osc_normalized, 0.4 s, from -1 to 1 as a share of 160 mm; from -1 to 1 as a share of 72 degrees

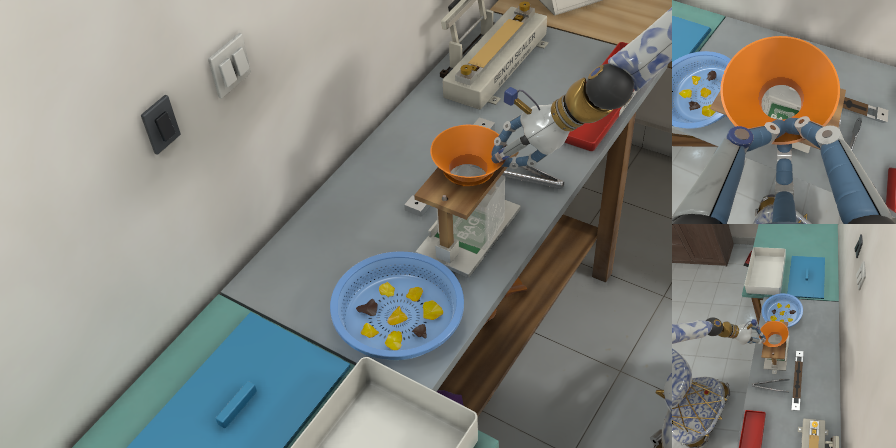R 508 376 208, 58 40 -71, 23 -92 -33, 0, tips 0 -5 146, 7 4 146, -9 6 146. Base. Camera -343 1258 1330, 60 -36 -72, -62 -78 -12

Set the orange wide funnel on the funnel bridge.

[0.001, 0.002, -0.027, 0.000, 0.000, 0.000, 1.00, 0.000, 0.000, 0.000, 0.000, 0.000, 0.000, 0.000, 0.000, 0.000, 0.000, 0.000, 0.000]
